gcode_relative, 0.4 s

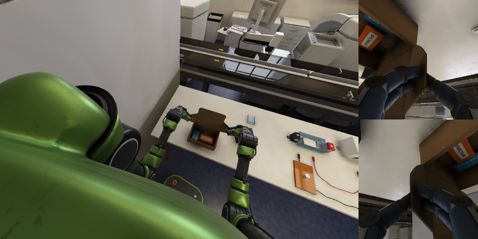R 598 -66 175, 33 53 -78, -85 53 0, 0, tips 0 -8 144, 12 4 145, -12 12 146. L 552 220 175, 48 -40 -78, 63 77 0, 0, tips 0 9 144, 12 -4 145, -12 -10 146. Base. Camera 93 36 931, 45 27 -85, 52 -86 0

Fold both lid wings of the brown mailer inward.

T1 G91 G1 X-29.7 Y16.1 Z-4.3 A1.7 B-1.3 C-12.4 S0.0
T2 G91 G1 X-23.1 Y-24.9 Z-3.9 A-1.2 B-2.0 C12.1 S0.0
